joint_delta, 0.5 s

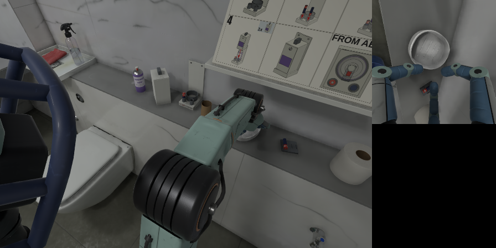R joints 18 2 93 1 36 24, 580 -177 86, 54 -22 -81, 60 -58 55, 37, tips 0 -32 135, 21 12 133, -20 12 133. Torso joints 21. Base. Camera -9 -57 642, 69 16 -71, 23 -97 0

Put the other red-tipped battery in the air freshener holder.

R664609437790498324489t500511497i497499500m503498500 B500500500
